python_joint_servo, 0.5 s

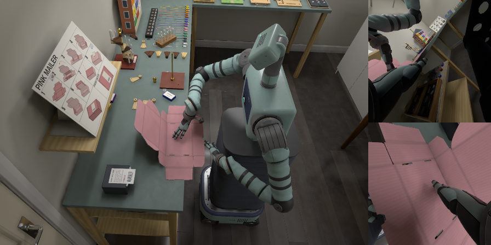R joints 51 29 -62 114 83 -117 98, 343 -30 879, -37 -16 -91, 84 35 -40, 25, tips 47 87 62, 23 121 81, 4 129 85. L joints -19 34 -40 127 38 -36 -14, 215 64 790, 20 -29 -94, -53 77 -35, 24, tips 47 -87 63, 22 -120 82, 4 -128 86. Torso joints 293. Base. Camera 367 849 2042, 0 -63 -78, -100 -3 2
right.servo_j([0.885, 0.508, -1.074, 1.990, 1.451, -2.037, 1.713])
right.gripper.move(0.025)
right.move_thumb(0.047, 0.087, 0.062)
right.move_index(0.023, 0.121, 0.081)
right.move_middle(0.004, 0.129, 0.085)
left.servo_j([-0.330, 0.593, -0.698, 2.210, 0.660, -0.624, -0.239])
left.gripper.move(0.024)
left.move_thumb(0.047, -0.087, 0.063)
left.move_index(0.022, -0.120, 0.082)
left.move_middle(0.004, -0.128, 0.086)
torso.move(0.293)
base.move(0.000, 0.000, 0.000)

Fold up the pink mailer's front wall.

right.servo_j([0.894, 0.501, -1.079, 1.937, 1.520, -2.044, 1.700])
right.gripper.move(0.010)
right.move_index(0.023, 0.120, 0.082)
right.move_middle(0.001, 0.109, 0.102)
left.servo_j([-0.326, 0.495, -0.614, 2.387, 0.672, -0.981, -0.044])
left.move_middle(0.004, -0.129, 0.085)
torso.move(0.292)
